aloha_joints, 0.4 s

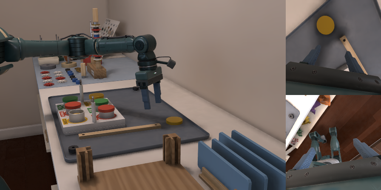R joints 121 50 -74 125 132 -109 85, 269 -174 296, 0 0 -100, 0 -100 0, 110. L joints 83 49 -76 69 82 -89 5, 581 366 80, 13 -4 -99, -24 -97 1, 71. Torso joints 254. Base. Camera 860 -733 448, -26 92 -29, 96 27 -2
[1.442, 0.862, -1.322, 1.208, 1.434, -1.547, 0.081, 0.64, 2.116, 0.865, -1.284, 2.173, 2.302, -1.896, 1.489, 1.00, 0.254, 0.000, 0.000, 0.000]

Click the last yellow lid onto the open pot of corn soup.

[1.435, 0.655, -1.306, 0.783, 1.361, -1.415, 0.021, 0.64, 2.116, 0.865, -1.284, 2.174, 2.303, -1.895, 1.490, 1.00, 0.254, 0.000, 0.000, 0.000]
